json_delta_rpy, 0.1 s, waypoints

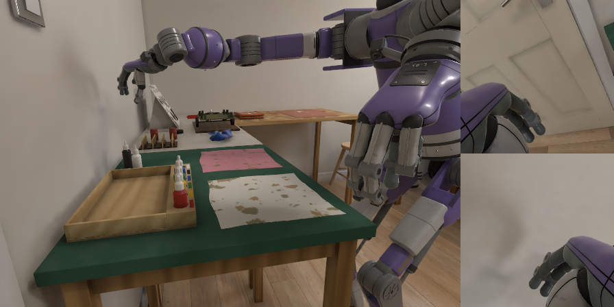R 752 -322 233, 29 -33 -90, 59 -67 44, 43, tips 15 18 124, 24 75 125, 6 76 125, -10 40 66. L 451 345 142, 0 0 -100, -94 -34 0, 43, tips 15 -18 124, 24 -76 125, 6 -76 125, -10 -41 66. Base. Camera 694 558 259, -28 -92 -26, -96 29 -3

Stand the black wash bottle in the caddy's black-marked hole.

{"right": {"position": {"x": -0.2, "y": -0.1, "z": 0.0}, "rotation": {"roll": 0.4, "pitch": 0.4, "yaw": 0.4}, "thumb": {"thumb_x": 0.1, "thumb_y": -0.2, "thumb_z": 0.0}, "middle": {"middle_x": 0.0, "middle_y": 0.1, "middle_z": 0.0}, "ring": {"ring_x": -0.1, "ring_y": 0.5, "ring_z": -0.4}}, "left": {"position": {"x": 0.2, "y": -0.7, "z": -0.1}, "rotation": {"roll": -0.1, "pitch": -0.1, "yaw": -0.3}, "thumb": {"thumb_x": 0.1, "thumb_y": 0.2, "thumb_z": 0.0}, "ring": {"ring_x": 0.0, "ring_y": 0.1, "ring_z": -0.4}}, "base": {"forward": 6.5, "left": 23.6, "turn_left": -0.9}}
